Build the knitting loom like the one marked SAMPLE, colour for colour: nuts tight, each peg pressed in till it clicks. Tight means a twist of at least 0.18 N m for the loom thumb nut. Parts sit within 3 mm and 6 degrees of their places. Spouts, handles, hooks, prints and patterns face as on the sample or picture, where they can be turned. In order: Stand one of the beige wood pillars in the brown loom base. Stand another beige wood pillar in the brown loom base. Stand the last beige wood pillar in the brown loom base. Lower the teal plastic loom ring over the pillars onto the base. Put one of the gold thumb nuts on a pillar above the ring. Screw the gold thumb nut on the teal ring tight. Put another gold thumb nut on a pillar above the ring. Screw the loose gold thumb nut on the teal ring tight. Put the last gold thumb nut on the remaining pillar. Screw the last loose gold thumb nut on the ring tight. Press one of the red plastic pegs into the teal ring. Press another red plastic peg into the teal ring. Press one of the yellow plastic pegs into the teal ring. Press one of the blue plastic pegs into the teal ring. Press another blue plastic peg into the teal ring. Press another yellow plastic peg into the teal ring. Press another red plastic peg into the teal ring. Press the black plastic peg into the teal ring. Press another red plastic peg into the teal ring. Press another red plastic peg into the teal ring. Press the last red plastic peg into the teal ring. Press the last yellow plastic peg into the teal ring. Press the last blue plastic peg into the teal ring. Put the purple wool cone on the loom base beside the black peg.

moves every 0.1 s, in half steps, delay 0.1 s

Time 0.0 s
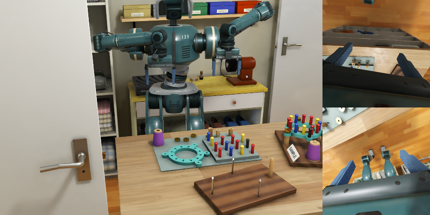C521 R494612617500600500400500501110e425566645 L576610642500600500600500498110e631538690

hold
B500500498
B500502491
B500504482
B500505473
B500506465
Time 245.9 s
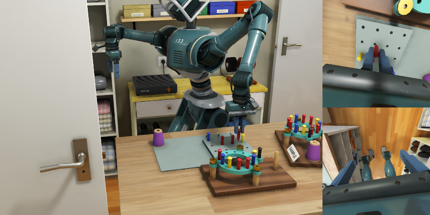C521 R433612663500600500460500592110e431566738 L573642545502600500401502486013e596532591

L506460398502468500500e492528460
L506466396500468500500e484532452
L506472396498470500500
L504498408498474500500
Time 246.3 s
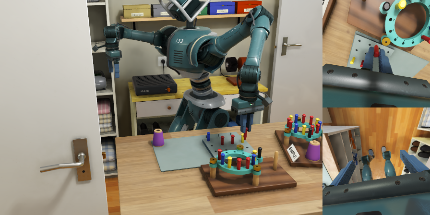C521 R433612663500600500460500592110e431566738 L574632524502600501407502464013e595537584

L504524422498478498500
L504540452498488498500
L502538478498496500500
L502522496
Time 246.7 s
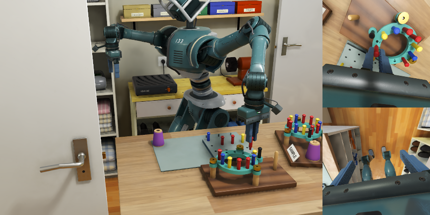C521 R433612663500600500460500592110e431566738 L575636509502600501413502450013e590546574

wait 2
L500500500
hold
L500504500
L500508500
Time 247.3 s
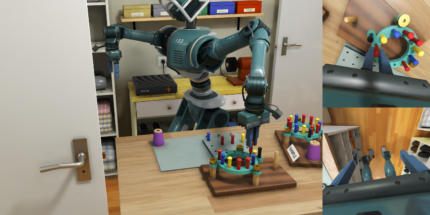C521 R433612663500600500460500592110e431566738 L575638508502600501414502450013e590548573

L500512500
L500514500
L500518502
L500522502
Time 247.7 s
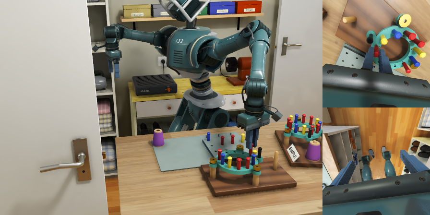C521 R433612663500600500460500592110e431566738 L575641508502600501413502450013e590549572

L500526500
L500526500
L500522500
hold
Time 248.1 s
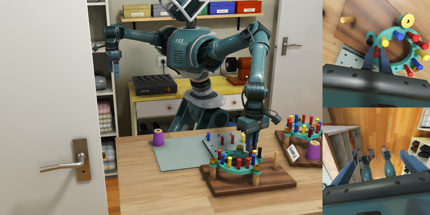C521 R433612663500600500460500592110e431566738 L575643508502600500414502450013e589550571

hold
L500510500
L500504500502500500510
L500502500502500500507
hold
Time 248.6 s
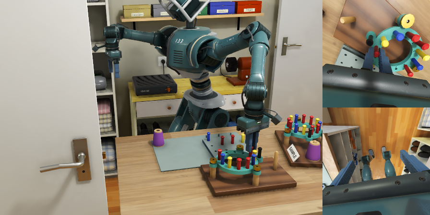C521 R433612663500600500460500592110e431566738 L575644508502600501414502450017e589550571

hold
L500494500
L500480500
L498466506500502500500
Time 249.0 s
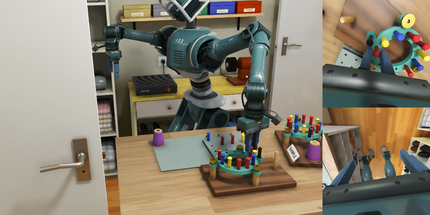C521 R433612663500600500460500592110e431566738 L575643508502600501414502450020e589550571

L488466534500510500500
L480478564500520500507
L474500590500528500500
L470516600500532500500e516460544
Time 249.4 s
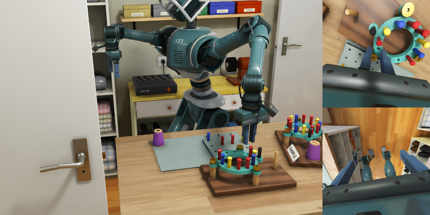C521 R433612663500600500460500592110e431566738 L573638515502600501410502456021e591543577

L468524604500532500500e512468538
L468524604502532500500
L470524604502532500500
L470526606502532500500
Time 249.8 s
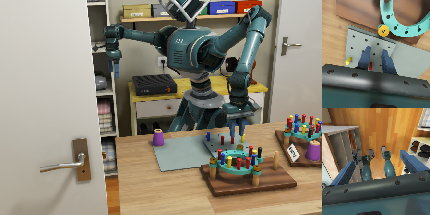C521 R433612663500600500460500592110e431566737 L567641536502600500402502478027e593535585

L470526600500530500500
L472526590500526500500
L482528560502518502500e486494494
L492530532502510502500e492508484
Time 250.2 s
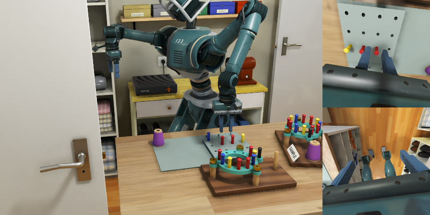C521 R433612663500600500460500592110e431566737 L561646557502600500400502499027e589529588

L496522510e496510484
Le496504492
hold
L500500500
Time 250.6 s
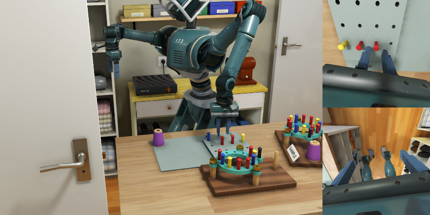C521 R433612663500600500460500592110e431566738 L559651561501600501400501504027e588530586

L502502500
L502516500
L500530500
L500536500
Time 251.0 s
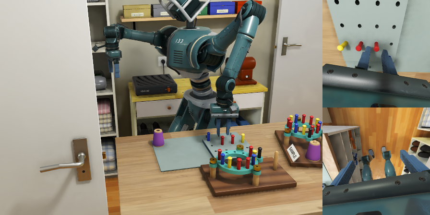C521 R433612663500600500460500592110e431566738 L560652561501600501400501504027e587531585

L500532500
L500520500
hold
hold
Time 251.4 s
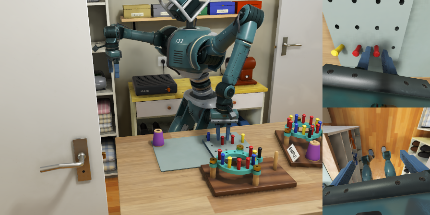C521 R433612663500600500460500592110e431566738 L560658561501600501400501504027e584534579

L500500500500500500472
hold
hold
hold
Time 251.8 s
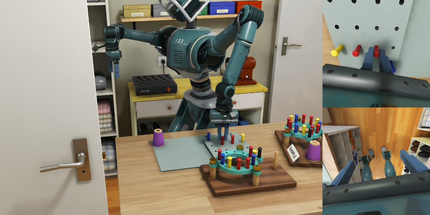C521 R433612663500600500460500592110e431566738 L560658561501600501400501504014e584534579

hold
hold
L500482500
L500464496500502498500
L496450474500506498500
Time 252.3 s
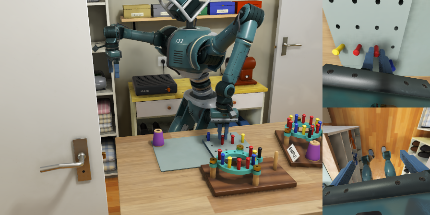C521 R433612663500600500460500592110e431566738 L560656561501600501400501504014e585533580

L490444448500510500500
L484450422500514502500
L480462406500516500500
L478472398500518500500
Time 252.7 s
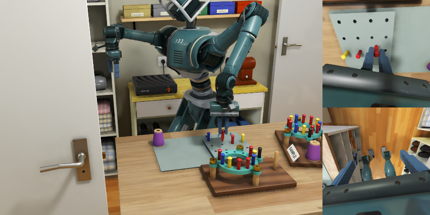C521 R433612663500600500460500592110e431566738 L557645549501600501401501512014e590533585

L478472396500518500500
L478470396500518500500
L480470400498516500500
L480474404498516500500
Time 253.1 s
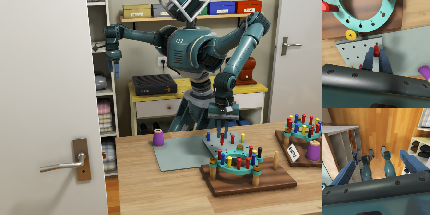C521 R433612663500600500460500592110e431566738 L552640527502600501403501524014e590541577

L482480412498514500500
L488498438498510500500
L494514466
L498516488
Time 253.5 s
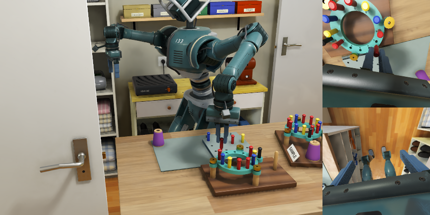C521 R433612663500600500460500592110e431566738 L549637512502600501405501533014e587551570

L500506498500500500500
hold
L500500500
hold
L500506500
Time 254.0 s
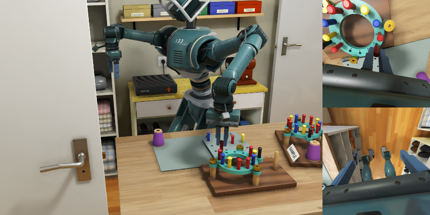C521 R433612663500600500460500592110e431566738 L549639511502600501406502533014e586552568

L500510500
L500516500
L500516500
L500518500
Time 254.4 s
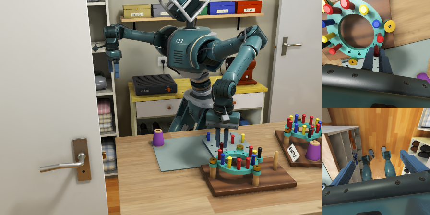C521 R433612663500600500460500592110e431566738 L549641511502600501406502533014e586553568

L500520500
L500524500
L500526500
hold
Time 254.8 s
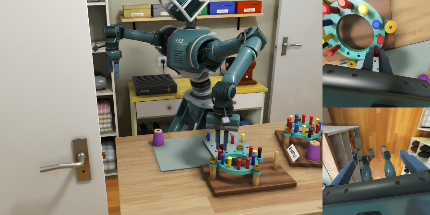C521 R433612663500600500460500592110e431566738 L549643511502600500405502533014e585555567

L500518500
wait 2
L500510500
L500502500500500500510
L500502500500500500507
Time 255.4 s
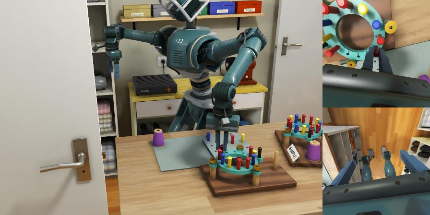C521 R433612663500600500460500592110e431566738 L549644511502600500405502533014e585555567

hold
hold
L500494500
L500480500
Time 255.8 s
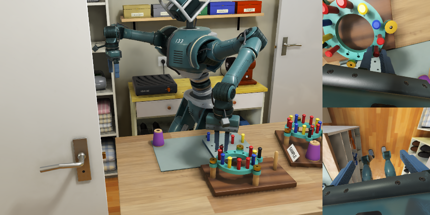C521 R433612663500600500460500592110e431566738 L549644511502600500405502533021e585555567

L502466506502502500500
L512466532502504498500e518472524
L526478564504508496506e526456538
L538498590506510496500
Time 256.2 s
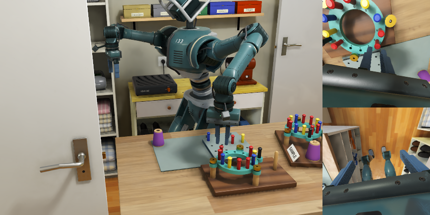C521 R433612663500600500460500592110e431566738 L551638515503600501406502534021e587551570

L544514600508510498500
L544524604508510498500
L544524604508512496500
L544524606508512496500
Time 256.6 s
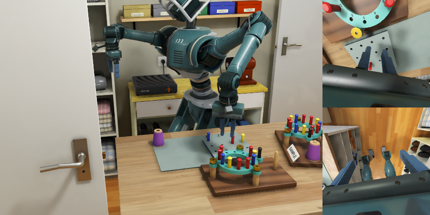C521 R433612663500600500460500592110e431566738 L560641536505600505409502542027e593541580

L544524604510510496500
L540524598510510498500
L536524588508510498500
L524528560
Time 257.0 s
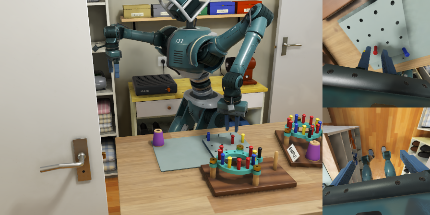C521 R433612663500600500460500592110e431566738 L568645557507599511413501549027e596535588

L514530530502504498500
L504522510
L500508502
L500500500
